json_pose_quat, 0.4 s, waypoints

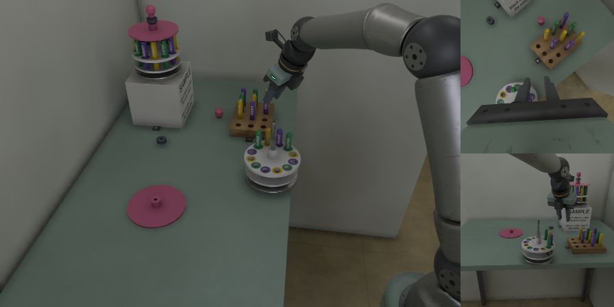R 424 -486 193, 34 -24 -91, -58 -82 0, 28. Base. Camera 378 486 767, 13 -77 -62, -99 -16 -2
{"arm": {"position": [0.424, -0.486, 0.193], "rotation": [0.064, 0.932, -0.295, 0.203], "gripper": 0.028}, "base": [0.000, 0.000, 0.000]}

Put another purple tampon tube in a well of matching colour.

{"arm": {"position": [0.478, -0.591, 0.155], "rotation": [0.081, 0.910, -0.353, 0.201]}}
